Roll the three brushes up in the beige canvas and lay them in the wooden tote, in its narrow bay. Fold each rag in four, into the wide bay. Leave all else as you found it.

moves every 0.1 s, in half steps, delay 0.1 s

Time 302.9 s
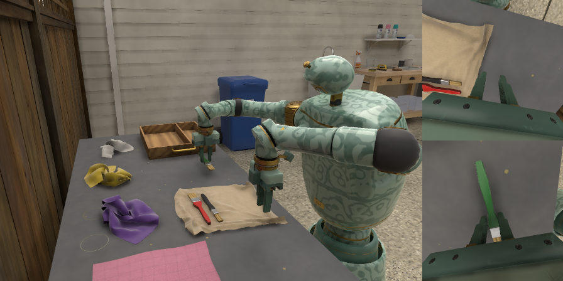C519 R494628549500600500595500533023e531583612 L537617437500600500533500405027e590553388

R500490421
R500494415499498502500
R501496413
R500496410498498499500
R500496410498498499500
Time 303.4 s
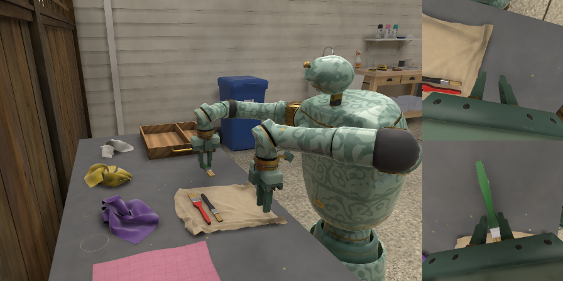C519 R494626528500600500594500534023e521581596 L537617437500600500533500405027e590553388

R500496410
R501496413499498502500
R501496413499496502500
R499496412
R499496412
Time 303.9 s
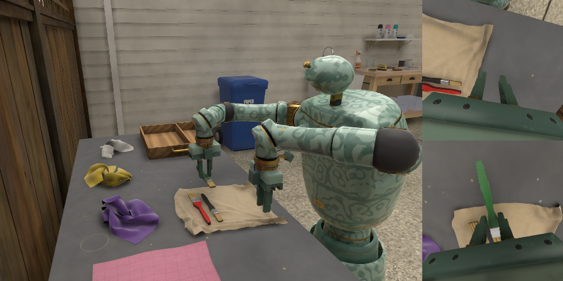C519 R494626505500600500593500537023e515580576 L537617437500600500533500405027e590553388

R499494412499498502500
R499496412
R500498416497498501500
R500502421497498501500
R499510434
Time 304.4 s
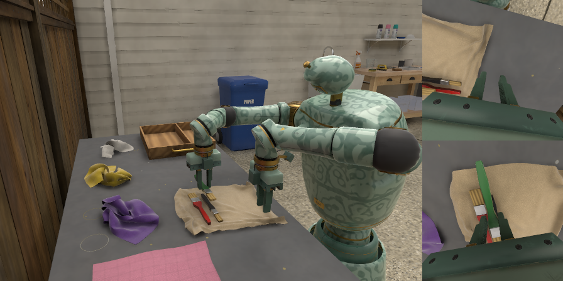C519 R494625480500600500592500538023e515579549 L537617437500600500533500405027e590553388

R501516447
R501522464
R498524476
R499518487
R501510492
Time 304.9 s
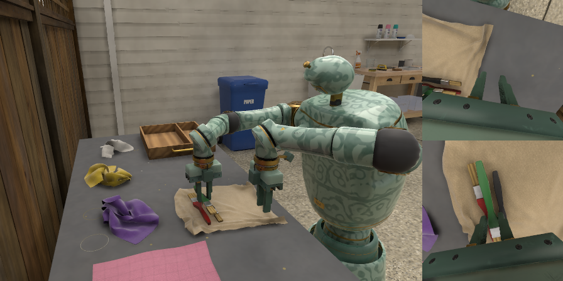C519 R494630471500600500592500538023e517581540 L537617437500600500533500405027e590553388

hold
hold
hold
R500500500
R502502501500498500500
R504506501
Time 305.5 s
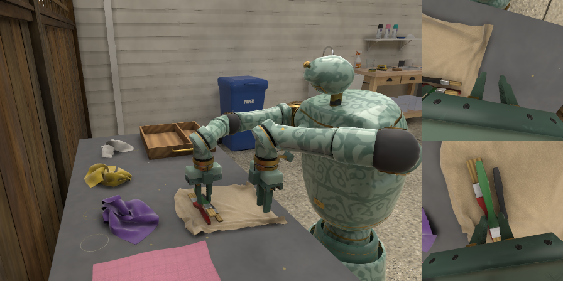C519 R494631470500600499592500538023e518582539 L537617437500600500533500405027e590553388

R503508503502498501500
R503508503
R504506501
R502506501
R502506501
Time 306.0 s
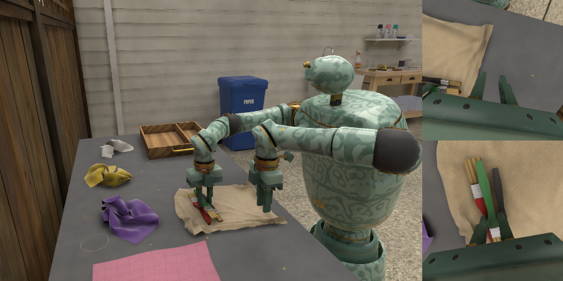C519 R494634470500600500592500539023e518584539 L537617437500600500533500405027e590553388

R502506501
hold
R502498501
hold
hold
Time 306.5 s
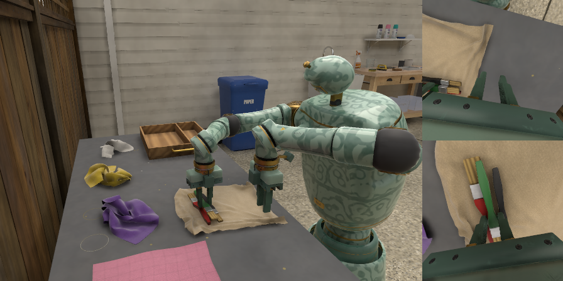C519 R494634470500600500592500539023e518584539 L537617437500600500533500405027e590553388

hold
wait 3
R500498500500500500510
R500492500498500499507
R502484501498500499507
R502474501
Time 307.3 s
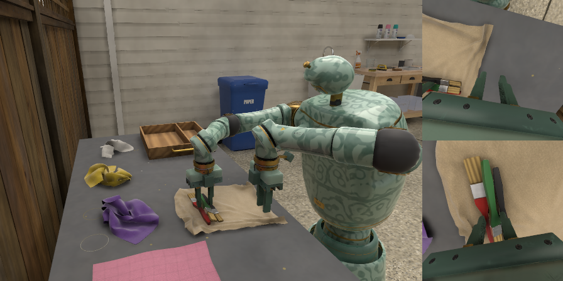C519 R494633470500600500592500539031e518584539 L537617437500600500533500405027e590553388

R501466503
R496468509500508500500
R491474518499518502500
R483482528497526503500
R480490535497532503500
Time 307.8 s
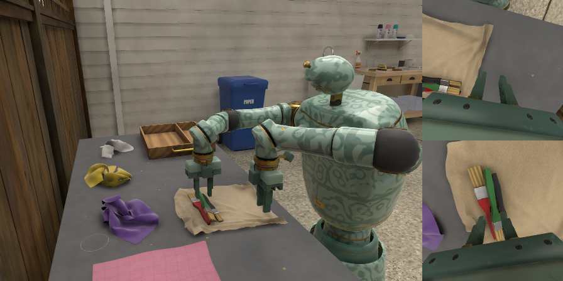C519 R493626473499600499595501532032e517580541 L537617437500600500533500405027e590553388

R479494539497538503500
R479494539497538503500
R479494539496538505500
R478494541496538505500
R478494541495538502500
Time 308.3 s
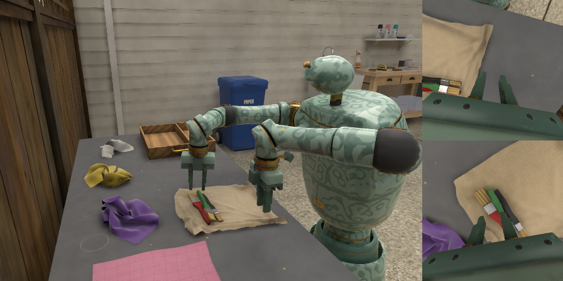C519 R487625483494600496600506498032e514577551 L537617437500600500533500405027e590553388

R478494541495538502500
R478494541497538503500
R478494541496538505500
R479494539496536505500
R480496535497532503500
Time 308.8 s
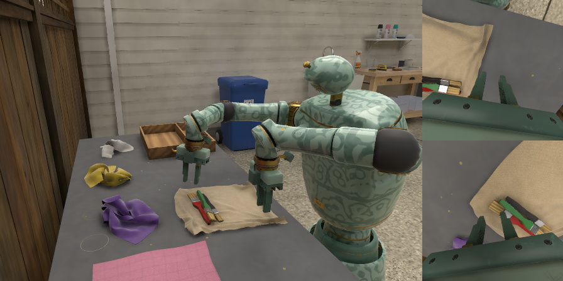C519 R480624494489599495592508461032e514575564 L537617437500600500533500405027e590553388

R486496527497524501500
R491496518499518502500
R496496509
hold
R501500503500500500500
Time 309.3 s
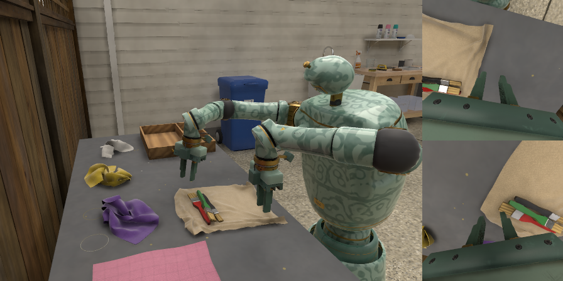C519 R478623498487599495586509449032e514574567 L537617437500600500533500405027e590553388

R502500501
hold
R504498495500494500500
R509500488501488498508
R515500478503480497500
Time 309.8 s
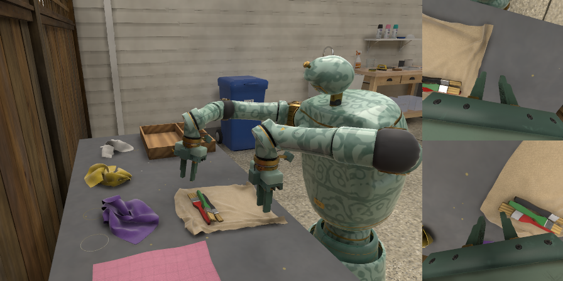C519 R478623498487599495587509451032e514574567 L537617437500600500533500405027e590553388

R518502470503472497508
R522502465503466497500
R524502464503466497508
R524502464504466495500
R524502464504464495508
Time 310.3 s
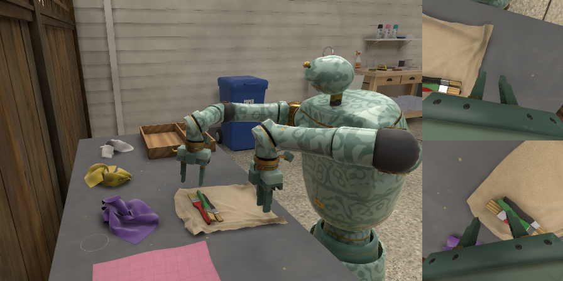C519 R483624489492600495597507476055e514576560 L537617437500600500533500405027e590553388

R524502464503464497500
R524502464503464497508
R524502464503464497500
R524502464503466497507
R523504466503466497500
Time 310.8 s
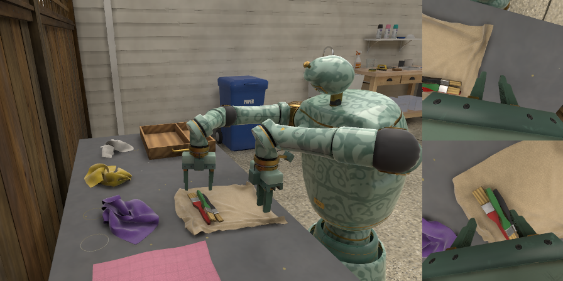C519 R489625480497600497599503510078e515578551 L537617437500600500533500405027e590553388

R521506467504468495504
R518512470503474497500
R516520476503482499500
R510528485
R506532489
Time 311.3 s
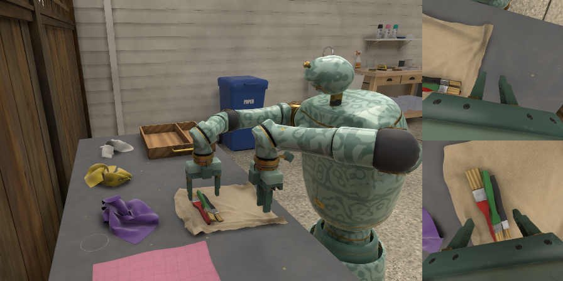C519 R494629473500600500595500532082e517580541 L537617437500600500533500405027e590553388

R502528494
R503524499
R502520501
R500518500
R500514500500498500500
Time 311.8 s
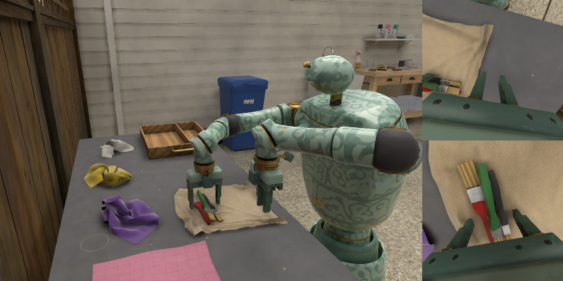C519 R494636471500600500595500532082e517585540 L537617437500600500533500405027e590553388

R502508501
R502502501
hold
hold
R502500501500500500497
R504500501
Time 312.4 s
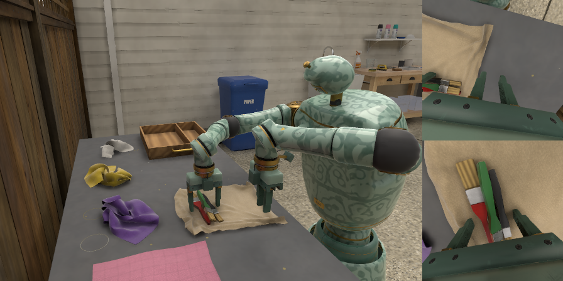C519 R494638471500600500594500533082e517586540 L537617437500600500533500405027e590553388

R505498504499502502497
hold
R504498501500500500497
hold
R504500501500500500497
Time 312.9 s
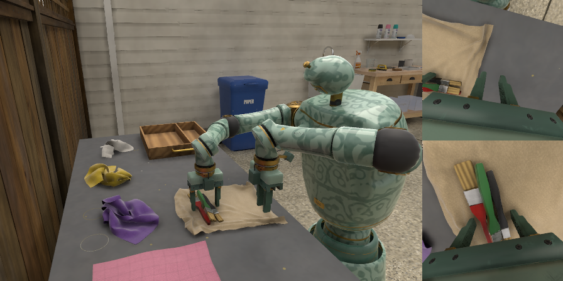C519 R495638472500600500595500532073e517586541 L537617437500600500533500405027e590553388

R504498501
R504498501500500500497
hold
R502498501500500500497
hold
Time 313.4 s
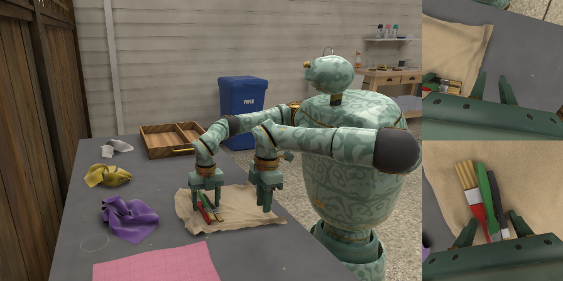C519 R496638472500600500595500533064e517586541 L537617437500600500533500405027e590553388

R500498500500500500497
hold
R502500501500500500497
hold
R502498501500500500497
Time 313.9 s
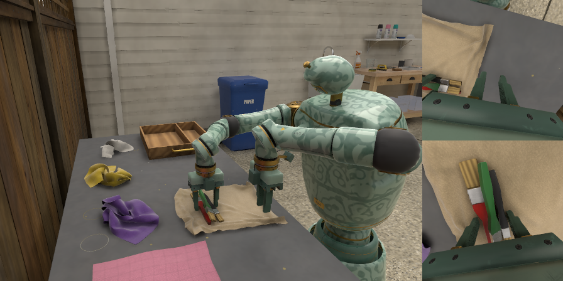C519 R495638472500600500595500533059e517586541 L537617437500600500533500405027e590553388

hold
R500498500500500500497
hold
R502500501500500500497
hold
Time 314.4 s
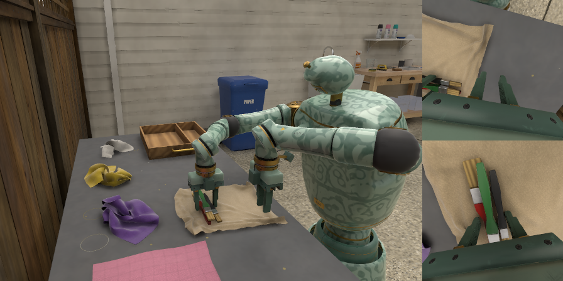C519 R495638472500600500595500533053e517586541 L537617437500600500533500405027e590553388

R502498501500500500497
hold
R500498500499500502497
hold
R502498501500500500497
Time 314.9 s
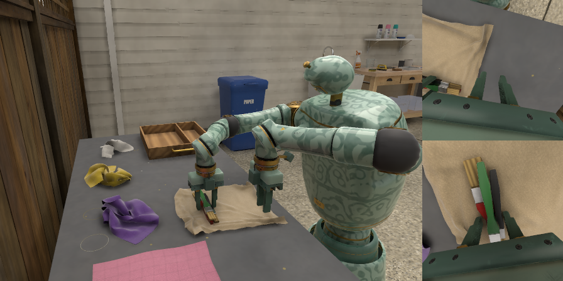C519 R495638472500600500595500533044e517586541 L537617437500600500533500405027e590553388

hold
R502500501500500500497
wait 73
R502498501
R504496501
R506496502
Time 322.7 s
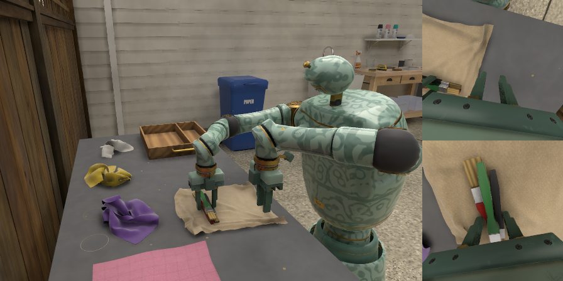C519 R496638472500600500595500532044e517586541 L537617437500600500533500405027e590553388

R507494503498498499500
R510496502
R509498504500500500500
R509500504
R506500502500500500510
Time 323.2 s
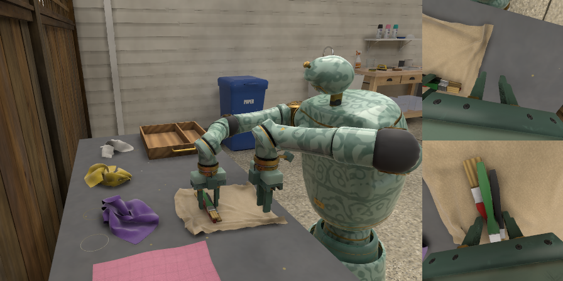C519 R498637473500600500594500533044e516586543 L537617437500600500533500405027e590553388

hold
R502500501
R502500501
hold
hold
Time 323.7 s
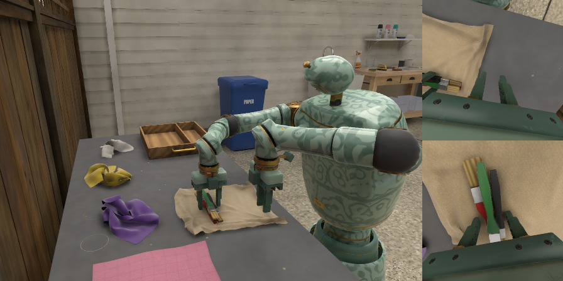C519 R498637473500600499594500533054e516586543 L537617437500600500533500405027e590553388

hold
hold
hold
R502494501 L499498502
R502488501 L495498502
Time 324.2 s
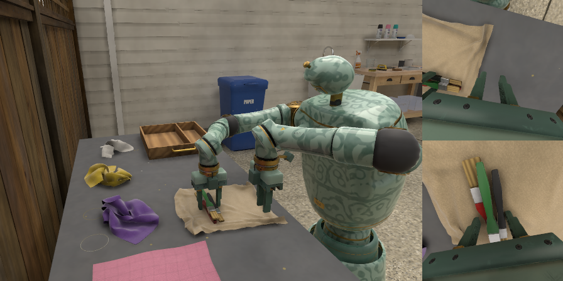C519 R498637473500600500594500533054e516586543 L537617437500600500533500405027e590553388

R500476500 L489500502
R500468500 L484500503
R499462502502504501500 L481500504
R496462505502508501497 L478498502
R492468510500516500500 L476500502
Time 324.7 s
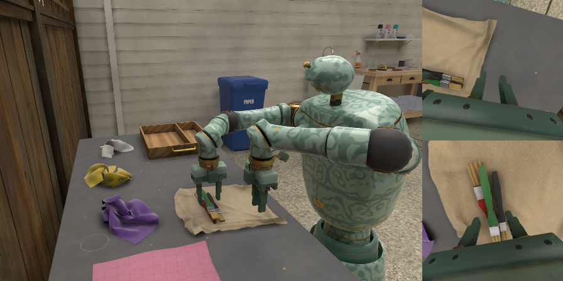C519 R498630473500600500595500531053e516582543 L533617438500600500533500405027e588553390

R486478514500524500497 L476502502
R482488519501530498500 L474504501
R477490521500536500497 L475504499
R476494523500538500500 L475504497
R477494521500538500497 L475504499
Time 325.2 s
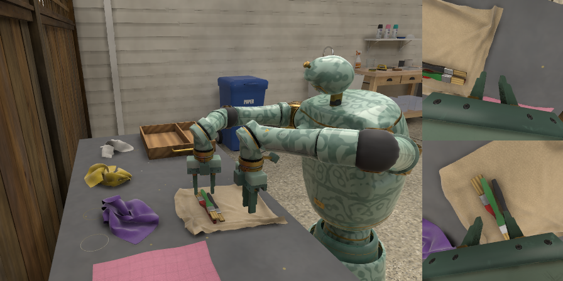C519 R493626477500600500600500506045e516577545 L526618437500600500533500405027e583554393

R477494521500538500500 L475504499
R476494523500540500496 L475502499
R476494523500540500500 L475502499
R479494522500538500497 L475504499
R476492523500538500500 L475504499
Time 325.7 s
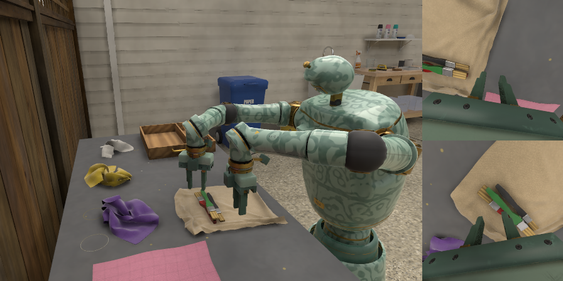C519 R486625483500600500595500468035e515574550 L519619437500600500533500405027e578557397

R476492523500538500497 L475502499
R476494523500538500500 L473502498
R478496519500538500500 L472506500
R477500515500538500500 L467510502
R479504509500536500497 L464512506
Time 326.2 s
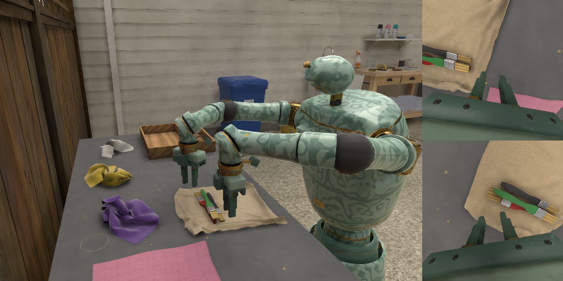C519 R480624488500600500578500437032e515572552 L511621436500600500533500405027e573559401

R481510504500534500500 L459516508
R481512499500532500500 L453518510
R482516497500530500500 L451520511
R480518497500530500500 L448522513
R481518495501532503500 L448524513
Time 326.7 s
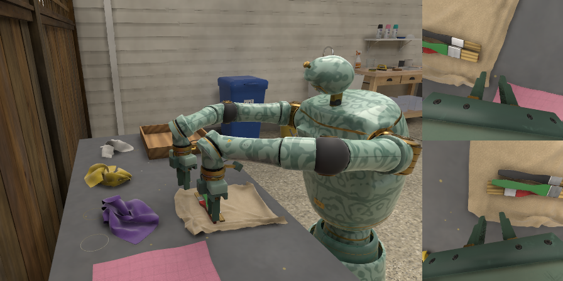C519 R475627488501600500558499419029e515573549 L500626438501600500533500405027e567564409

R482516496501532503500 L448522513
R485514494500528500500 L455520511
R486512497500524500500 L462516511
R490508498500516500500 L472512506
R494504498499510502500 L481506506
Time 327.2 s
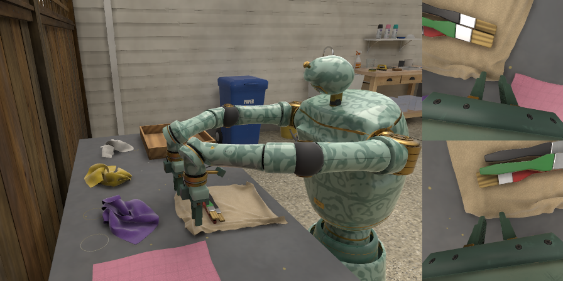C519 R470632487501600500535500406029e516576542 L488632441501600500533500405027e558572425

L492502503
hold
hold
hold
R501504503500502500500 L500504500
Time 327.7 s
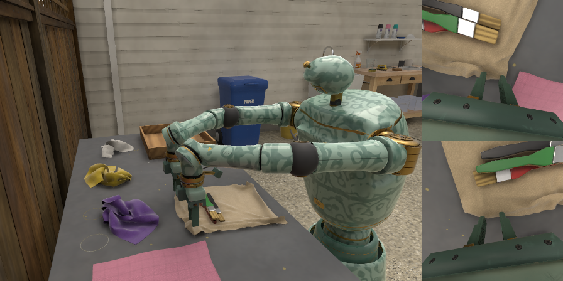C519 R470632487500600500533500406029e516576542 L486632441500600500533500405027e557573427

R501510503 L501510498
R501516503 L501516498499498502500
R504518501 L501520498
R504516501 L503518499
R501512503 L503514499
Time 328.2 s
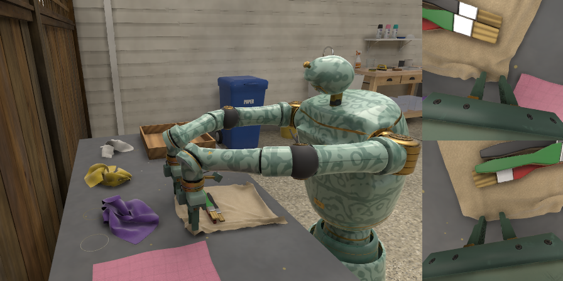C519 R470636487500600500533500405029e516577543 L486636441499600500533500406027e557575426

hold
R502500501
R502498501500500500497
hold
hold
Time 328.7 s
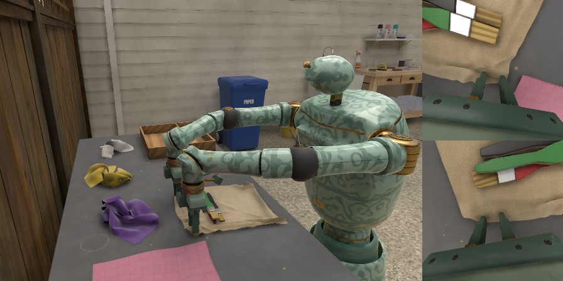C519 R470637487500600500533500405026e516578543 L486637441499600500533500406027e557576426

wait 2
R503500499 L500500500
R503502499 L500502500
R502504501 L502504501
R502506501 L502504501
R500506500
R500506500
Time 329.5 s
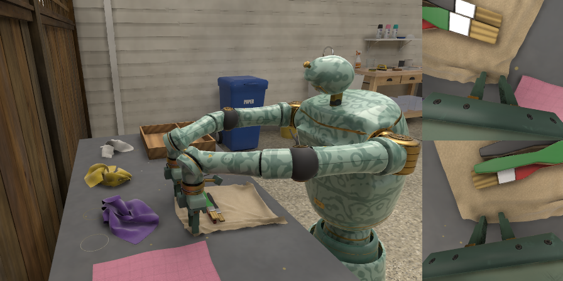C519 R470638487500600500533500405026e516579543 L486638440499600500533500406027e557576426

R500504500 L502504501
R501506503
L500502500
hold
R500504500500500500496 L499504502500500500493
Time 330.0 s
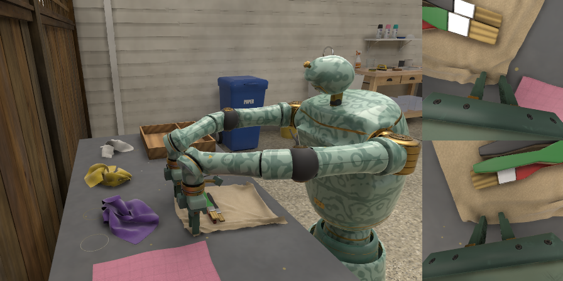C519 R470639487500600500533500405026e516579543 L487638440499600500533500406027e557577426

R501504498 L499504502
R503504497500500500495 L499504504
R503506497 L500504504500500500497
R501506496498500499496 L500504504500500500493
L499506504
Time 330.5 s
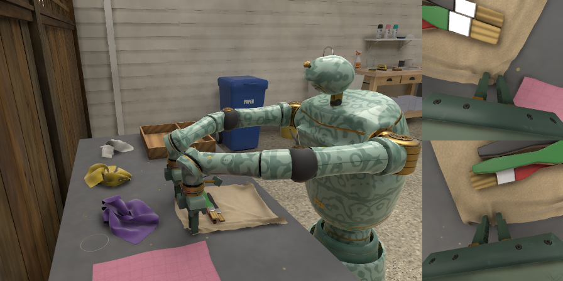C519 R470639487500600500533500405017e516579543 L486639441499600500533500406018e557577427

R501504496500500500495 L498506506500500500495
R502506494 L499504508
R502506494501500498497 L500504506501500498497
R503506493 L498506506
L498506506500500500497
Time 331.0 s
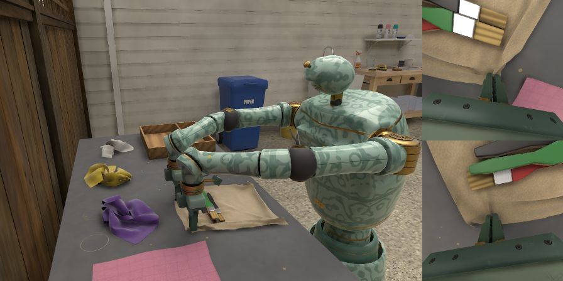C519 R471639486500600500533500405002e517580542 L486639442499600500534500406004e557577428

R503504497500500500500
R503504499500500500497
hold
hold
R500502500500500500504 L502502501500500500504
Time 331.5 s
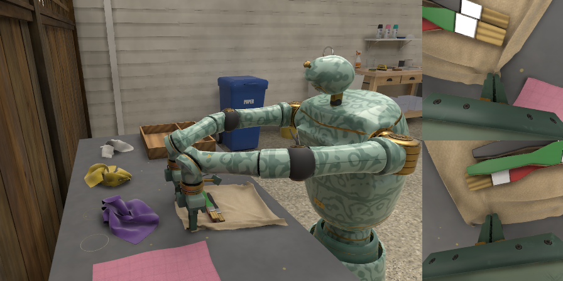C519 R471639485500600500532500405002e517580541 L486639443499600499534500406002e556577429

R502496501499500502500 L502496501
R504488501499500504500 L504488501500502504500
R504480501498500506500 L506480502500502506500
R506474500496500509500 L509474499497500507500
R510474502496498511500 L511476500496500509500
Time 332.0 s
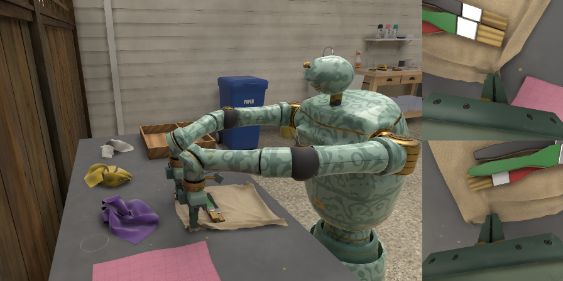C519 R472635485495600499533500405002e516577545 L486636443496600498533500406002e558574424

R511476504495500513500 L512478502497500514500
R514478503495500513500 L516480502496500516500
R516480504494500515500 L518480503494500515500
R518482504494500515500 L518482503494500515500
R517484506494500517500 L518484504496500516500
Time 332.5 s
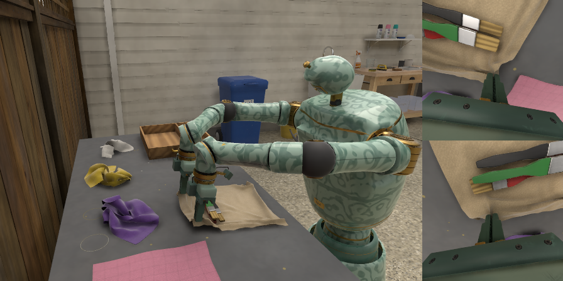C519 R475631486483598494533500406002e514573554 L490631443484598494533500406002e562568415

R519486505494500517500 L520486503496500518500
R521488506494500517500 L520488503494500517500
R521488506494500517500 L522490504494502517500e519476477
R521490506496500518500 L521488506496502518500
R521490506496500518500 L524490505496500518500
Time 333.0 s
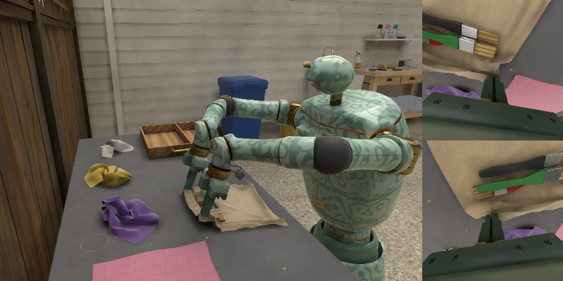C519 R479627488468594488533499405002e514570563 L495628444468594489533500405002e567563408

R521492506496500518500 L524492505494500517500
R521494506494498517500 L523494507494500517500
R523496507494500517500 L521496506494500517500
R522500508494500517500e503492520 L521500506496500518500
R522502508496500518500 L523502507496500518500
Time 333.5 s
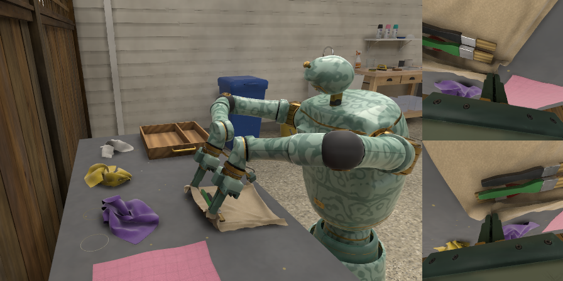C519 R485626489454587483533500406002e515569570 L500626446454587484533500406002e572559404

R521502506496500516500 L523502507494500517500
R521506506496500516500 L521506506494500515500
R521508508494500515500 L521510506495500513500e503494499
R519512507495500513500 L519510505495500513500
R517510506496500511500 L517510506495500513500
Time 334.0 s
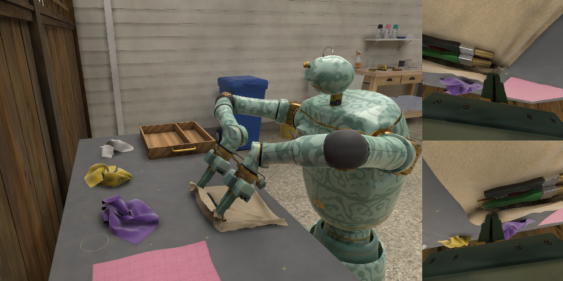C519 R490628491442579479533500406002e515569573 L505628448442579480533500405002e573558402

R514510503496500509500 L513510505496500509500
R510506502498500506500 L509506504498500506500
hold
hold
hold
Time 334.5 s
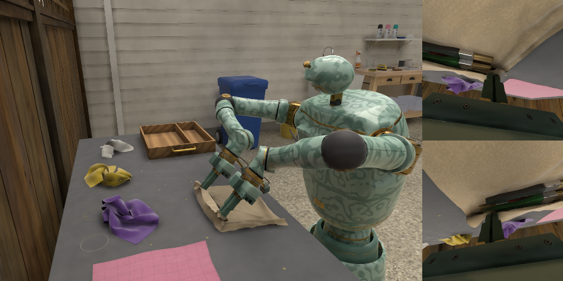C519 R492629492437575478533499406002e515571573 L508630449437575478533500406002e573558403

R504500501 L504500500
R506500502 L506500500
R509500505501500503500 L508500501
R511500506501500503515 L510500502501500503515
R509498504 L510498502
R507496503501500498517 L508496501501500498517
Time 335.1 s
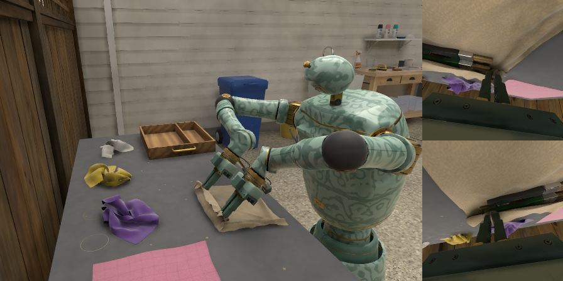C519 R494630493437574478533500406017e515571574 L509630449437574479533501405017e573558402

R506490502504500491500 L506490502502500490500
R507480503506502485500 L507482503504500484500
R508474501507500481500 L507474503507500481500
R510472502506500479500 L509472504508500479500
R507478503505500481500 L507478503505500481500
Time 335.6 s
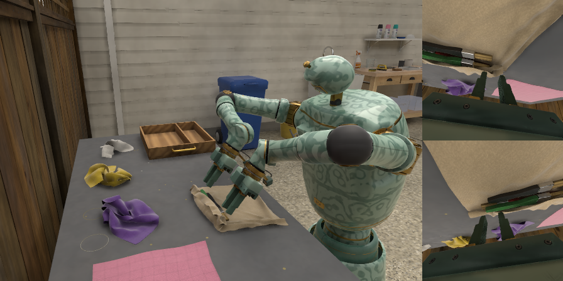C519 R496626493445582481533501406025e515567574 L511626449445582482533501405025e575555402

R506482502505500487500 L506484502503498486500
R504490501503500493500 L504490501503500493500
hold
hold
hold
